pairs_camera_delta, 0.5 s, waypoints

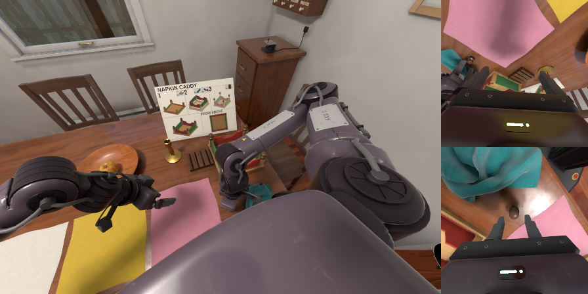R 42 225 598, 0 61 79, -38 73 -57, 44. L -208 150 500, 23 28 93, -83 -44 34, 110. Base. Head -33 52. Camera 671, 0 -61 -79

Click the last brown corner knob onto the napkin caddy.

R: position x=+0 y=+29 z=+36 rotation rx=-0.1 ry=-0.7 rz=-0.2 | L: position x=+0 y=+0 z=+0 | base forward=+0 left=+0 turn_left=+0.0
